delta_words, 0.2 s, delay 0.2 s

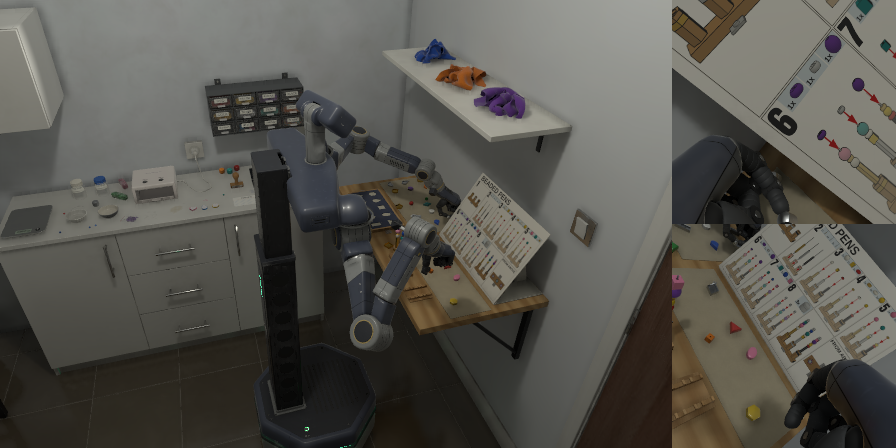R 294 996 1197, 0 100 0, 70 0 72, 13, tips 17 27 106, 18 66 108, 6 43 74, -10 40 66, -21 39 59. L 459 1153 1715, 0 100 0, -100 0 10, 1, tips 18 -34 106, 19 -57 108, 7 -44 66, -10 -41 59, -21 -40 53. Base. Camera 2062, 0 57 82, 100 0 0

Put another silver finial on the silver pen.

R right 0i500500500m500500500r500500500l500500500 L left 60 up 67 near 39 cw 5 close 1t500497499i501504498m500500500r499499499l500500500 B500500500
